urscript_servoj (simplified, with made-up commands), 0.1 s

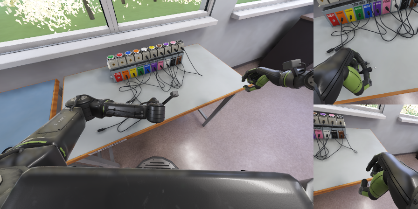R joints 79 93 -81 108 93 -41 31, 467 -408 192, 15 41 -90, 98 -17 9, 13, tips 17 27 106, 17 66 108, 6 44 74, -10 40 66, -22 40 59. L joints 60 18 -89 118 21 -103 136, 415 -15 45, 19 -37 -91, -81 -59 7, 2, tips 19 -34 106, 19 -56 107, 6 -45 62, -10 -42 56, -22 -42 51. Torso joints 450. Base. Head 1 56. Camera 94 -1 557, 56 1 -83, 2 -100 0
right: servoj([1.3866, 1.6212, -1.4088, 1.8831, 1.6190, -0.7076, 0.5440])
right: rq_move(222)
right: set_thumb([0.017, 0.027, 0.106])
right: set_index([0.017, 0.066, 0.108])
right: set_middle([0.006, 0.044, 0.074])
right: set_ring([-0.010, 0.040, 0.066])
right: set_little([-0.022, 0.040, 0.059])
left: servoj([1.0502, 0.3212, -1.5535, 2.0595, 0.3687, -1.7892, 2.3809])
left: rq_move(250)
left: set_thumb([0.019, -0.034, 0.106])
left: set_index([0.019, -0.056, 0.107])
left: set_middle([0.006, -0.045, 0.062])
left: set_ring([-0.010, -0.042, 0.056])
left: set_little([-0.022, -0.042, 0.051])
set_torso([0.450])
set_base([0.000, 0.000, 0.0000])
set_head([0.0213, 0.9697])

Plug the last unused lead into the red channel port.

right: servoj([1.3856, 1.6209, -1.4100, 1.8832, 1.6177, -0.7054, 0.5445])
right: rq_move(221)
right: set_ring([-0.010, 0.041, 0.066])
right: set_little([-0.022, 0.039, 0.059])
left: servoj([1.0939, 0.3368, -1.3819, 2.0586, 0.5528, -1.8472, 2.3714])
left: rq_move(255)
left: set_thumb([0.018, -0.036, 0.104])
left: set_index([0.020, -0.050, 0.104])
left: set_middle([0.006, -0.045, 0.063])
left: set_ring([-0.010, -0.043, 0.056])
set_torso([0.451])
set_base([0.000, 0.000, -0.0002])
